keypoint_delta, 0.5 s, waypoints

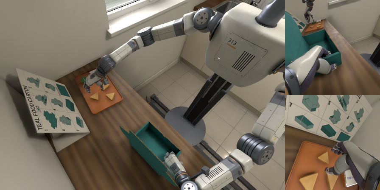R -266 761 521, 0 100 0, -98 0 -21, 66, tips 15 7 125, 21 87 126, 4 88 125, -12 88 122, -28 90 109. L 210 812 131, 27 90 35, 66 9 -74, 4, tips 18 -39 123, 21 -59 125, 4 -58 124, -12 -58 121, -28 -56 109. Base. Camera 1724, 4 84 54, 100 -4 0

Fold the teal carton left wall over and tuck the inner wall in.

R500500499505499501496499499t500500500i500500500m500500500r500500500l500500500 L500500499498499504504500498t502484494i500510497m500504498r500501500l500500500 B499445500
